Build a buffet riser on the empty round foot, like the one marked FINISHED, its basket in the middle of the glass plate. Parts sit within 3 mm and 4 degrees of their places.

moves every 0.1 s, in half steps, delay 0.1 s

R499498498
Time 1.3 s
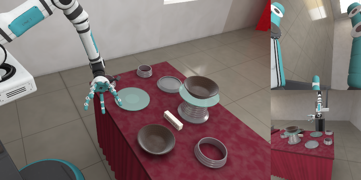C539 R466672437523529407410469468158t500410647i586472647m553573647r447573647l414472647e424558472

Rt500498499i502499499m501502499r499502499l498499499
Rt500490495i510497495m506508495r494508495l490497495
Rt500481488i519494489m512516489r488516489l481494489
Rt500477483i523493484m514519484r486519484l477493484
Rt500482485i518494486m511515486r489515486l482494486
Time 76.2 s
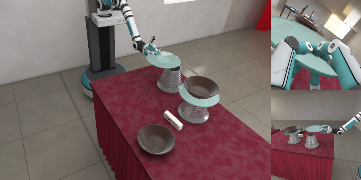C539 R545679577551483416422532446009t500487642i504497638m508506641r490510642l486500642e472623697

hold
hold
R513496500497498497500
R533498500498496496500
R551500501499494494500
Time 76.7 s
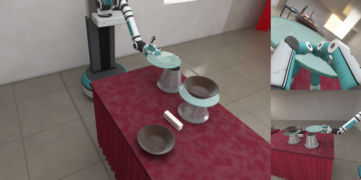C539 R548679577552484416423533445009t500487642i504497638m508506641r490510642l486500642e473625697

R559500499499494494500
R557506500499494494500
R547512500500494496500
R529518502500496496500
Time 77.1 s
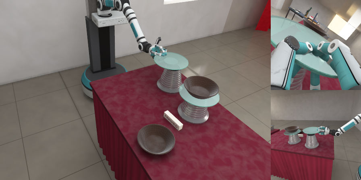C539 R560681576555484418426536443009t500487642i504497638m508506641r490510642l486500642e478634697

R512518501
R501510502
hold
hold
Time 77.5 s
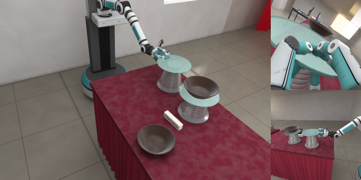C539 R563686576556486418427537443009t500487642i504497638m508506641r490510642l486500642e479638697

hold
hold
hold
R496492500
R494492501
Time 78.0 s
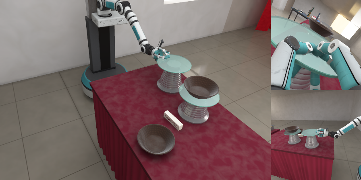C539 R563686576556485418427537443009t500487642i504497638m508506641r490510642l486500642e479638697

hold
R496492502
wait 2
R497504503496500495500
R497516503
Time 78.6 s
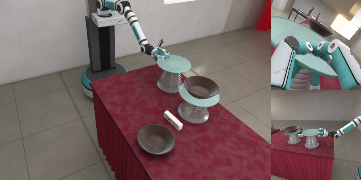C539 R563686576556485418427537443009t500487642i504497638m508506641r490510642l486500642e479638697

R499520503
R498514501
R496510502496500495500
R496508502
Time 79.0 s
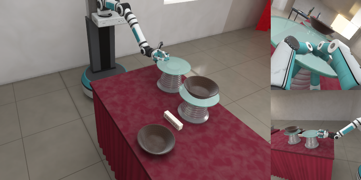C539 R563691577556485418427538443009t500487642i504497638m508506641r490510642l486500642e479642697

R496508502
R498504501
R496500502
hold
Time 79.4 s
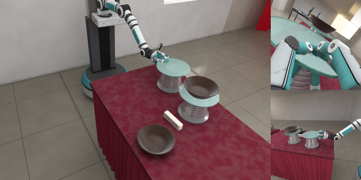C539 R563693577556484418427538443009t500487642i504497638m508506641r490510642l486500642e479645696

hold
hold
R498498501500500500500t500517487i483508484m483482480r519478477l528504478
Rt500505496i498503497m493495493r509491491l513500491
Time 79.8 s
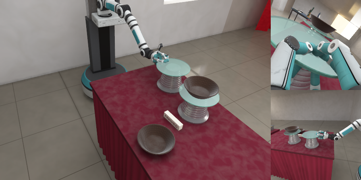C539 R563693577556485418427538443009t500486642i504497638m508506641r490510642l486500642e479644697

Rt500489503i517497507m505511504r497508502l493494502
Rt500484504i524494508m509518505r492514504l485492504
Rt500484504i523495508m510519506r492514505l483491505
R496502502t500492502r494510503l488493504
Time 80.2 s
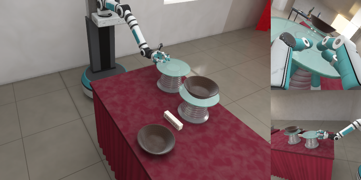C539 R563693577556484419427538443041t500470646i526492645m517523646r484522646l472492646e479645696

Rm502504501r497504501l496497501
Ri502499501r499501500
Rt500501500m499499500l501501500
Rm499499500l501501500
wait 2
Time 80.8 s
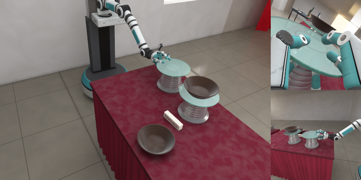C539 R563694577556484419427537443044t500470647i529491647m518524647r482525646l471491646e479645696

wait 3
R498500501m499499499
hold
Rm498500499
hold
R495496504t500498500i501500500m499502500r499501500l498499500
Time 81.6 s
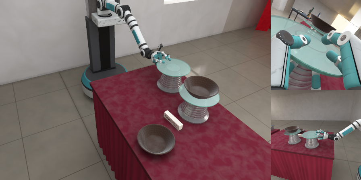C539 R563694577556484419427537443044t500470647i529491647m518523646r482525646l471491646e479646696

R488494517502500504500t500495500i504499500m501506500r497504500l495498500
R477492531505500506500t500495500m502507500
R468490541506500508500l497499500
R465488547508500512500m501502500
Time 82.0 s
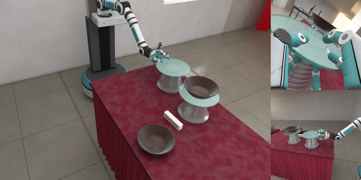C539 R558693584557491418425535444054t500465647i533490647m520530646r479528646l467489647e478634698

R463488548508500512500m501499501
R466490545505500511500
R471492538504500509500m500499500
R478492528505500506500
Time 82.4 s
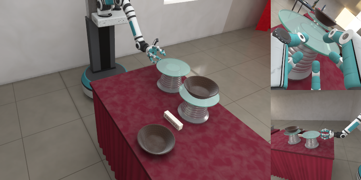C539 R552692592557498418423532445054t500465647i533489647m521529647r479528646l467489647e476619702

R487494515503500505500
R494498505501500502500
hold
hold
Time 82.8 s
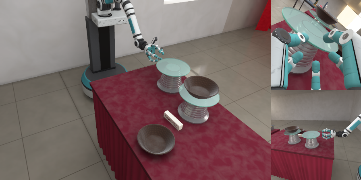C539 R551692594557500418422531446054t500465647i533489647m520529646r479529646l467489647e475617702

Ri501499500
Rt500492503i512496503m505506503r495506503l489497503
Rt500476505i537488504m515521505r485521505l463488504
Rt500459503i559481494m523531503r478531503l441481494
Rt500459498i563480481m526536497r474536497l437479481
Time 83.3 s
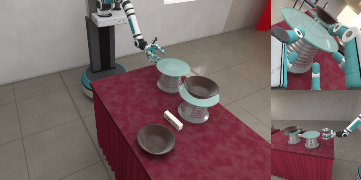C539 R551692594557500418422531446116t500432652i579474649m538553652r462553652l421474648e475617702

Rt500470495i544486479m519526495r481526495l456486479
Rl480494488
Ri509497492l491497492
Rt500498499
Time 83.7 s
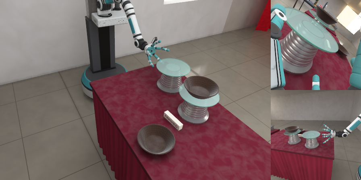C539 R551692594557500418422531446158t500411647i611464631m552572647r448572647l390465632e475617702

Rl497499497
R495498504t500504500m499499500r501499500
R483502517507504497500t500508500m497496500r503496500
R470506531517508494500t500510500m495493500r505493500
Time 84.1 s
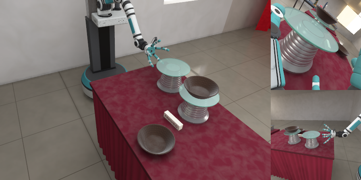C539 R549692595556502417422533447157t500415647i613464629m551571647r449571647l387463629e475615703

R464508541524508491500t500510500m494492500r506492500
R462508542529508487500t500508500m494492500r506492500
R463510539532510483500t500506500m494492500r506492500
R464508537532510483500t500504499m494492499r506492499
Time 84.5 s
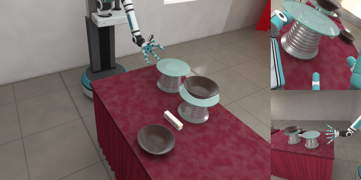C539 R542695604551514415423550461132t500426647i613464629m544560647r456560647l387463629e472606708

R466508536530510484500t500505499m494491499r506492499
R468508535530512484500t500506500m494491500r506491500
R468508535530512484500t500507500m494491500r506491500
R466508536530512484500t500508500m493491500r507491500
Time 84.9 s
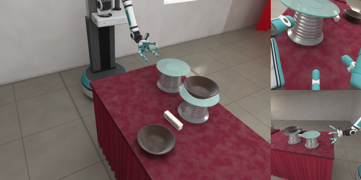C539 R535698612547528416428566481110t500433647i613464629m536550647r464550647l387463629e469598713

R462508537528514485500t500508500m493491500r507491500
R462508537526516486500t500508500m493491500r507491500
R466508536524514489500t500508500m493491500r507490500
R470508531518510492500t500508500m493490500r507490500
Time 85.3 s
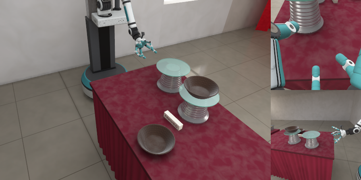C539 R527700620542540418434575503085t500444647i613464629m528539647r472539647l387463629e466591718

R482504517t500509500m493490500r507490500
R491500504504502498500t500510500m493490500r507491500
Rt500511500m493491500r507491500
Rt500511500m497496500r503496500
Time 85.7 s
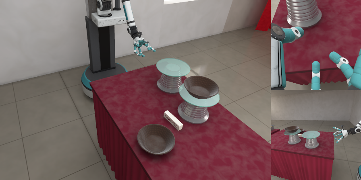C539 R525701622541543419436577508058t500456647i613464629m520527647r480528647l387463629e465590719

Rt500511500m497496500r503496500
Rt500511500
Rt500502499i500500501m498497499r502497499l500500501 B502499500
R498498501t500510496i498500502m493490496r507490496l502501502 B507496500
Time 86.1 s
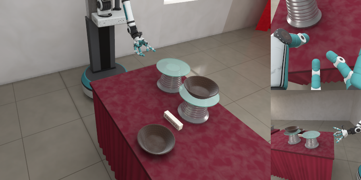C539 R525701622541542419436577508044t500468646i613463629m517524647r483524647l387463629e465590718

Rt500502500i500500501m500499500r500499500l500500501 B513492500
Rt500503499i499500501m499498499r501498499l501500501 B519488500
Rt500510496i495502504m495493496r505493496l505501504 B524485500
Rt500500501i501500500m502503501r498503501l499500500 B529483500
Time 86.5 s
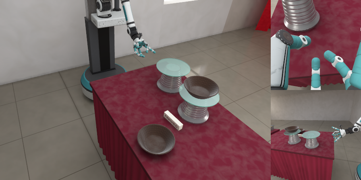C539 R524701613541542419436577508031t500474644i611464631m513518644r487518644l389464631e465590709

Rt500497503 B534480500
B538477500
B542474500
B545472500
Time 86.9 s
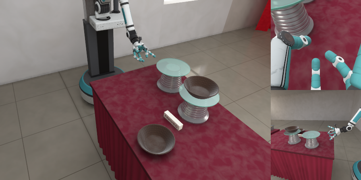C539 R522701591541542419436577508040t500472647i612464629m517523646r483523646l387464629e463590690

B548471500
B551470500
B553468501
B554467501
